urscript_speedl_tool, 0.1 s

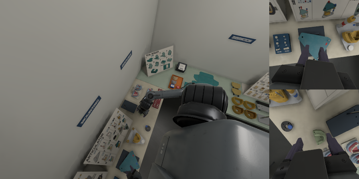R 64 870 216, -11 99 -7, -73 -3 68, 75. L -36 872 -212, -32 91 28, 66 0 75, 32. Base. Camera 1018, 0 88 48, 100 0 0

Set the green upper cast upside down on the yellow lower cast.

speedl(in_tool([-0.134, 0.063, 0.093, 0.11, -0.29, -0.37]), a=5) # right
rq_move(51) # right
speedl(in_tool([0.000, 0.000, 0.000, 0.00, 0.00, 0.00]), a=5) # left
rq_move(169) # left
set_base([0.000, 0.000, 0.00])
